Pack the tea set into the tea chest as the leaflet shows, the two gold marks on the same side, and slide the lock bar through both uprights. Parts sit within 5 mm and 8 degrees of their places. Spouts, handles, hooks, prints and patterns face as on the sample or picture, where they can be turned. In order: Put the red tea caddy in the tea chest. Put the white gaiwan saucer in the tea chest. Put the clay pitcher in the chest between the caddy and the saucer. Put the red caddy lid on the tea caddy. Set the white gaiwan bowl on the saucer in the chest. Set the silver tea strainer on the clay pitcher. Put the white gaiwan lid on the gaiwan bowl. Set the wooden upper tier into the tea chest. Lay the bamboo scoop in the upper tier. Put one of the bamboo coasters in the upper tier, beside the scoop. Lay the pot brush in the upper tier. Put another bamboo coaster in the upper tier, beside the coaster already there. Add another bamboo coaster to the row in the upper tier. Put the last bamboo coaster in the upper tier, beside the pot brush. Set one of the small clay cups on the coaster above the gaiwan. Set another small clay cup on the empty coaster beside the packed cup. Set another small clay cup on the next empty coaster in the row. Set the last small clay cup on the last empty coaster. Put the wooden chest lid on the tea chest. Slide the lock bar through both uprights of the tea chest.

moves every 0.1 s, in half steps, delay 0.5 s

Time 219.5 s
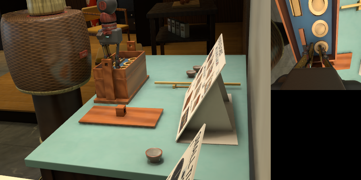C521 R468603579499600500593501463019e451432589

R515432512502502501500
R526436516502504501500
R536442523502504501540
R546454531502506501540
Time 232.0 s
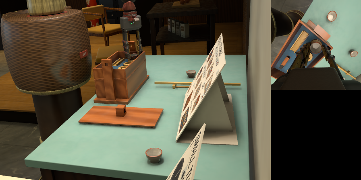C521 R490599626499600500591501541049e459430623

R494468498
R490454498
R489440496
R491432496
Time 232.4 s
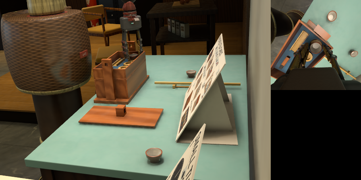C521 R490599626499600500591501541057e459430623

R493432502
R498434510502500501512
R504446527
R511460549500502500500
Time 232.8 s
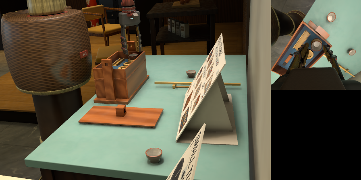C521 R489592626499600500591501541057e455425622

R514478574499504502500
R519488591500506500500
R519500602502506501500
R519510606503508499500
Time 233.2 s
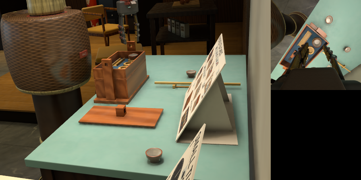C521 R488579627499600500591500541057e446415622

R517530596503508499500
R515552583503508499500
R509578559503508499500
R506596539503508499500
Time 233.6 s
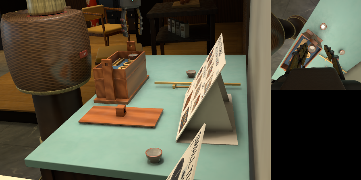C521 R492575642499600499593501538069e444413628

R501606520503508499500
R498604506503506499500
R496592499503506499500
R497574497
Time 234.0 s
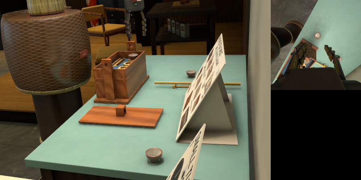C521 R496583661499600499594501533069e450420640

R497552497501502496500
R496532499501502496500
R496514499501502498500
hold
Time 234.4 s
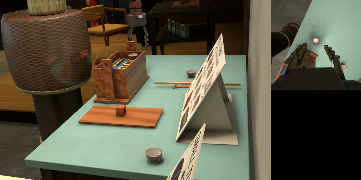C521 R497604665499600500596501528069e461435648

hold
hold
hold
hold
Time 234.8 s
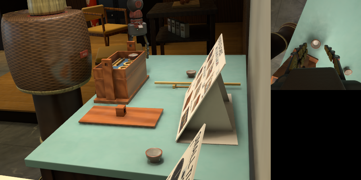C521 R497614665500600500596500526069e466445650

R498506499
R499516497
R497530497
R499538497
R497542497
R499536497
R498526499
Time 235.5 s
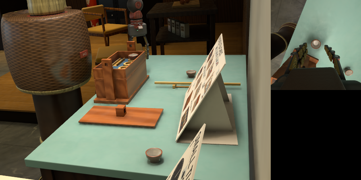C521 R497615665500600500597500526069e467446650

R498518499
hold
hold
R498496499
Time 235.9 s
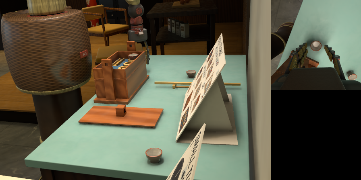C521 R497623665500600500597500526069e470453652

R498496499500500500473
hold
R498496499
hold
